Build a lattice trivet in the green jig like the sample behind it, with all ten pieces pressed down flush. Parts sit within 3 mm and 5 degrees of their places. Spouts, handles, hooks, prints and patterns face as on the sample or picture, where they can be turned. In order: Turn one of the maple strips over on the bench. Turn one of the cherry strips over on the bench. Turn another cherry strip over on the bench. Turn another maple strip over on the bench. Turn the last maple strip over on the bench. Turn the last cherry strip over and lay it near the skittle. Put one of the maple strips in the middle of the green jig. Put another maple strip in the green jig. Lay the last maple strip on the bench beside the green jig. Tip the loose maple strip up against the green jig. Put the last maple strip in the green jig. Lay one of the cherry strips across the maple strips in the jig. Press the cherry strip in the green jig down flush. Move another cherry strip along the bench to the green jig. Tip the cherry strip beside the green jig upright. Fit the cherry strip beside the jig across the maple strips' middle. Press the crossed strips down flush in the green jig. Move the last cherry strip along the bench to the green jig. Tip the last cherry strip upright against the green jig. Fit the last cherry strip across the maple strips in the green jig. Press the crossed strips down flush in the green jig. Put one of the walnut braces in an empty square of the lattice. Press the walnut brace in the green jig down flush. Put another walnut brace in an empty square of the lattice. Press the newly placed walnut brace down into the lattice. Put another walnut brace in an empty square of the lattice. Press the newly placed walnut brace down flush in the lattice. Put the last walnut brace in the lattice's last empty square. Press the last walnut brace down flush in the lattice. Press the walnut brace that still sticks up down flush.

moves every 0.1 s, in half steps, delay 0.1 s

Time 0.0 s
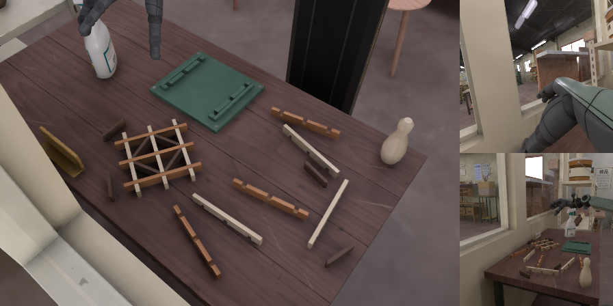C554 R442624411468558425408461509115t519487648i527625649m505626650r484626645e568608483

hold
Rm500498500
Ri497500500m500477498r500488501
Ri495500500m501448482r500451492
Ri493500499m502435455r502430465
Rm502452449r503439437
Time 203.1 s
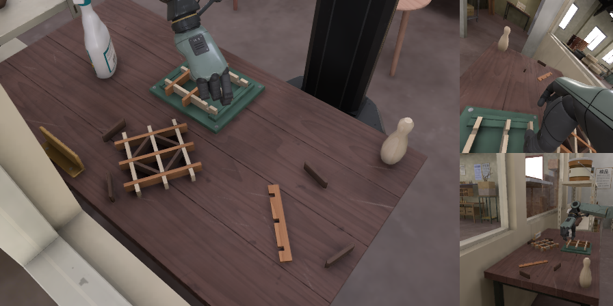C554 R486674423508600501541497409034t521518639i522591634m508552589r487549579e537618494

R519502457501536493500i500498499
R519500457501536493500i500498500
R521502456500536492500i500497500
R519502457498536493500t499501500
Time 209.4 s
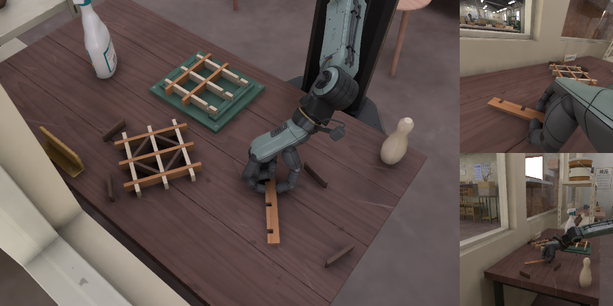C554 R515693368497588453400499503008t522536629i524574631m508552581r487550572e565619477

R485500555501530501500t500503498i500496498
R487500554501530501500t501504498i501496498m500501499r500501499
R487500554500530500500m500501498r500501498
R487500554500530500500t501505498i501495498m500501497r500501497
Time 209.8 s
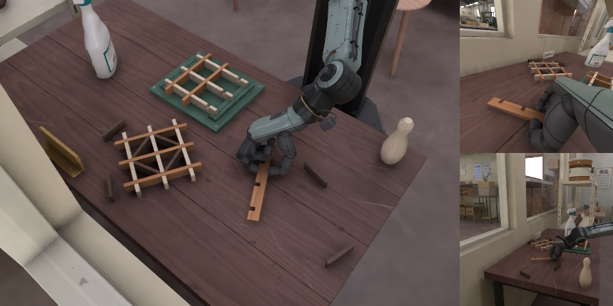C554 R511693380486588455403498525009t523536629i524574631m508553580r487550572e567622482

R487500554500530500500t500505498m500501497r500501497
R487502554501530501500
R485500553501528501500m500500498r500501498
R487500554501528499500
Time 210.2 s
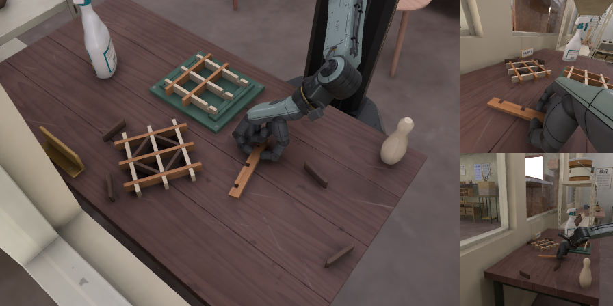C554 R508693392476588459411498547009t522536629i524574631m508554577r487551568e568623486

R487502554501528499500
R486502548500524500500
R488502541501514501500t500504499
R491504533501506501500t500503499i500496498m500500501r500499501
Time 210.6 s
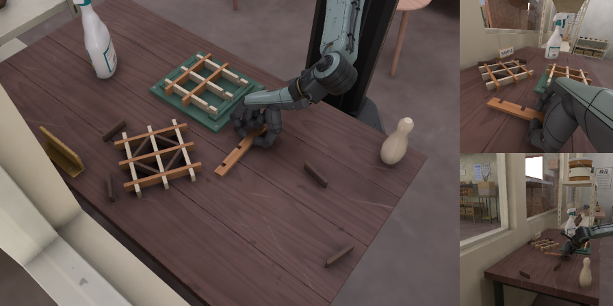C554 R504694404470588464422499562009t522536629i524574631m508554576r487552567e568624489

R493504521t500502499i500497499m500500502r500499502
R497504511500502500500m500499504r500499503
R499504504m500499504r500499504
hold
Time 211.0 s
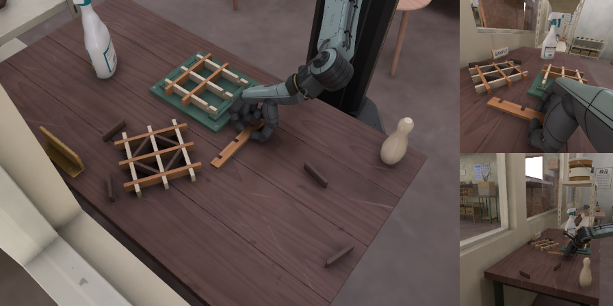C554 R503694408469588464423498564009t522535629i524574631m508553579r487551570e568625492

R499502501t500503499
hold
Rr500500499
Rt500501500i500499500r500500499
Rt500499500i500501500r500500499
Rr500500501
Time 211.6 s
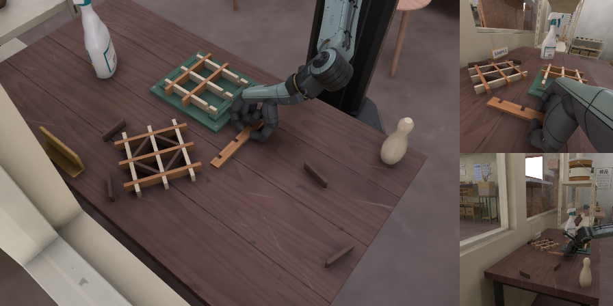C554 R503694408468588465423498564009t522535629i524574631m508553581r487550571e568625492

Rt500499500i500502500r500500501
Rt500499500
Rt500496500i499504500
Rt500493501i499508500m500500503r500499502
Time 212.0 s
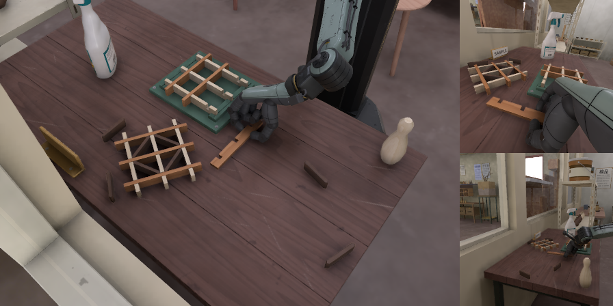C554 R503694408469588465423498564011t522534629i524575631m508553581r487550572e568625492

Rt500496500i499507500m500500505r500499505
Rt500499499m500500506r500499506
Ri500501500m500500505
Rt500501499m500500504r500500503
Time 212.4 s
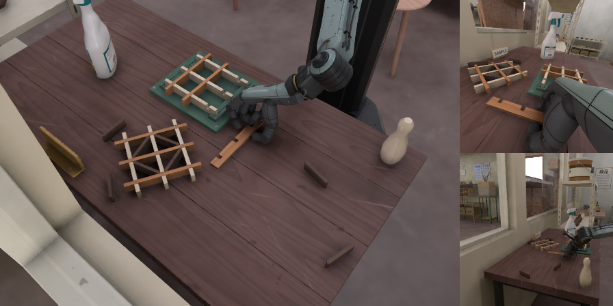C554 R503694408469588465423498564020t522529629i523583631m508552586r487549577e568625492

hold
hold
R500488500
R500474500
R500464500501496499500
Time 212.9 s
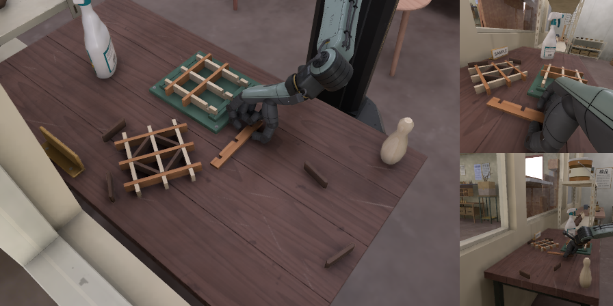C554 R503693408469588465423498564019t522529629i523583631m508552589r487549579e568625493

R500462500503492497500
R499474501506480497500
R497486500507470496500
R497492500508466494500
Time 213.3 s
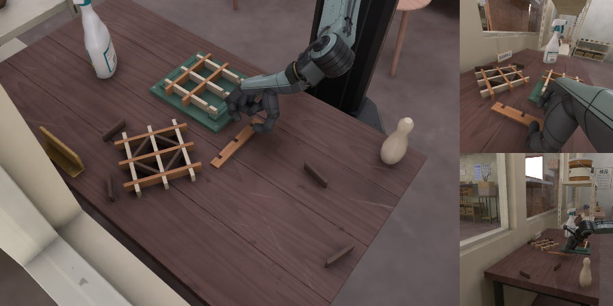C554 R503686408473589464418498557019t522529629i523583631m508552589r487549579e569626496

R496492499510464496500
R497496500510464496500
R499496499510466496500
R499494499511466497500
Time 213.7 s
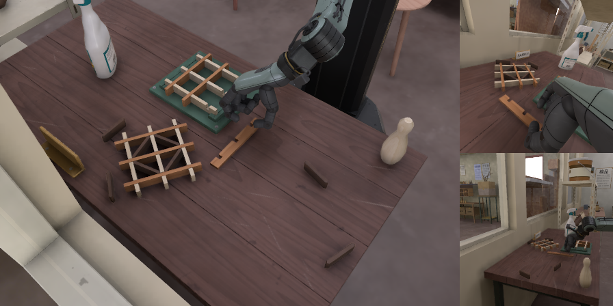C554 R503685408486593466406498533019t522529629i523583631m508552589r487549579e569627502

R499494499511464497500
R497494497510464498500
R497494497511466500500
R500494497511466500500
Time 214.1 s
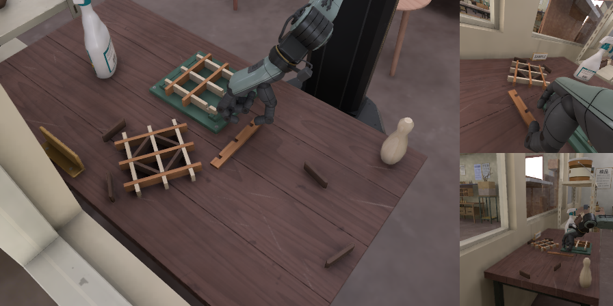C554 R503684408497596472400499506019t522529629i523583631m508552589r487549579e569627505

R500496497510464501500
R500496497510464501500
R500494497511466503500
R501494496511466503500
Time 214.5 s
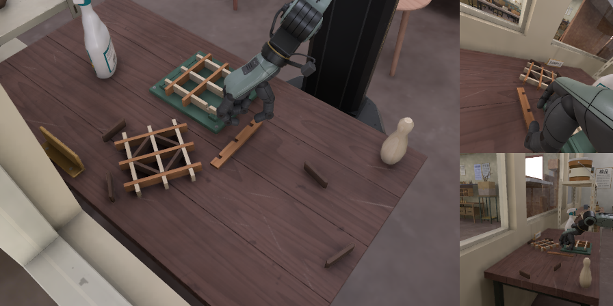C554 R503683408503598480402499479019t522529629i523583631m508552589r487549579e569627506

R501496496510464504500
R501496496510464504500
R503496497510466504500
R503496497509466506500
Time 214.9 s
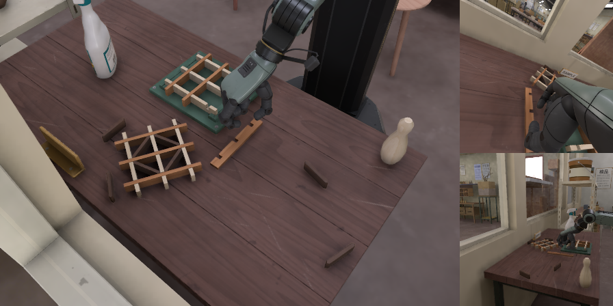C554 R504682407504599490412499453019t522529629i523583631m508552589r487549579e568627506

R503496497509464506500
R501494496509464508500
R501496496509466508500
R504496496507466507500
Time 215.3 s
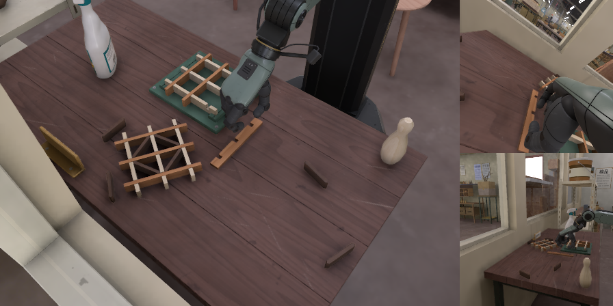C554 R504681407500600498428499431019t522529629i523583631m508552589r487549579e567627506

R504496496507466507500
R503496497506464508500
R504498499504464510500
R504498499504466510500
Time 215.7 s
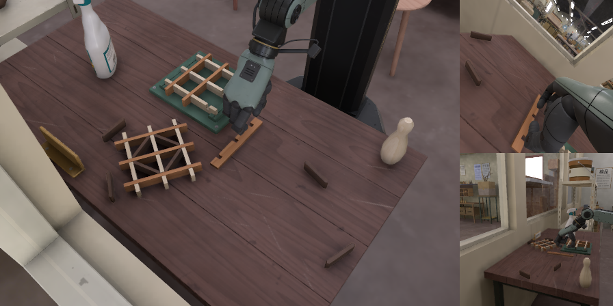C554 R505680406494600503449499414019t522529629i523583631m508552589r487549579e566627505

R506498497504466510500
R506496497504464510500
R504498499504464510500
R503498497503466511500
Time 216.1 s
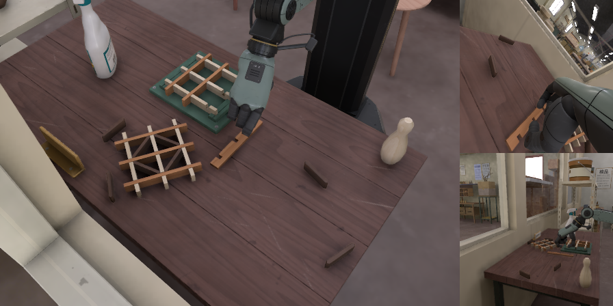C554 R505679405485599503474499403019t522529629i523583631m508552589r487549579e566627505

R506498497500466511500
R507498498500464511500
R506498500500464511500
R503500500499466510500
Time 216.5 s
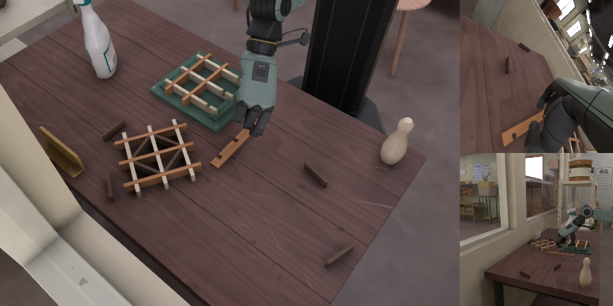C554 R506679405476597499501499400019t522529629i523583631m508552589r487549579e565627505

R503500500499466510500
R504498499499466510500
R504498499497466511500
R503498500496464510500
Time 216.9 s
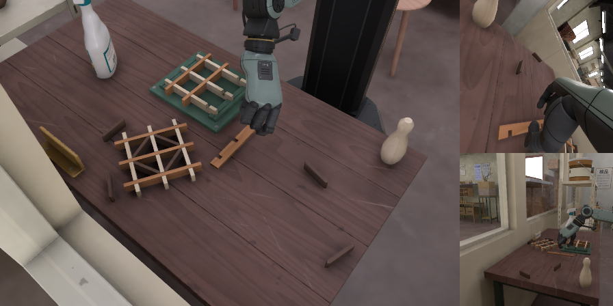C554 R507678404469595491528499404019t522529629i523583631m508552589r487549579e565627505

R503500500496464510500
R503500500496466510500
R503498500494466509500
R503498500494464509500
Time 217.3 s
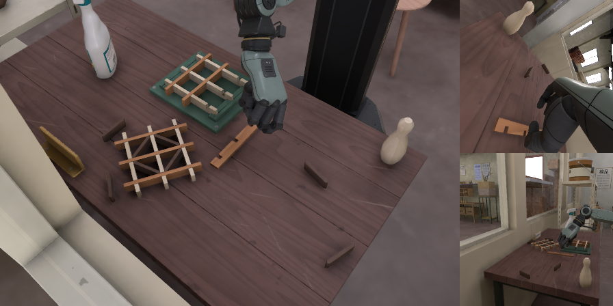C554 R507678404465591478553500415019t522529629i523583631m508552589r487549579e563627504

R503498500493466507500
R501500499496480504500
hold
R500500500
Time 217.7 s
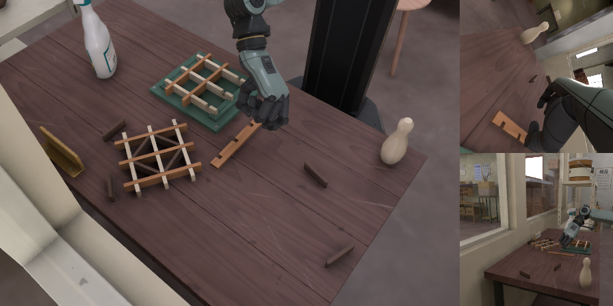C554 R508678403467588467570500429019t522529629i523583631m508552589r487549579e561626503

hold
R500500500500498500500
R501498499497490503500
R503498497496482504500
R504498499497486503500
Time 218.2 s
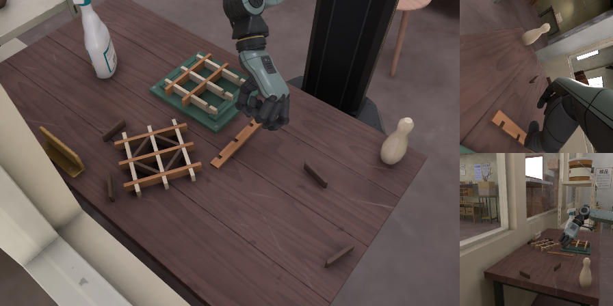C554 R508677403467588465573500432019t522529629i523583631m508552589r487549579e561626503

hold
hold
R500500500
hold
Rt516508503i499509504m500500507r500499502
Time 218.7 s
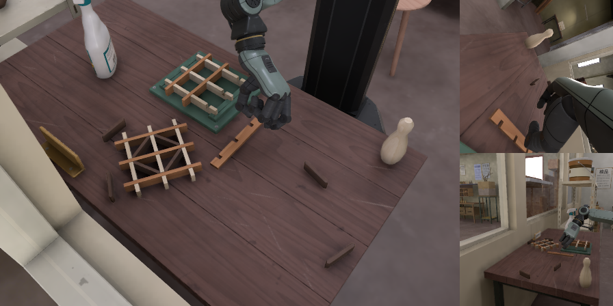C554 R509677402468587462577500436019t522529629i523583631m508552589r487549579e560626502

Rt543529500i500540509m498513538r499500522
Rt556552487i502571498m497564560r496527555
Rt544567469i511572484m498616534r492588556
Rt507569459i510548477m500617493r492620516
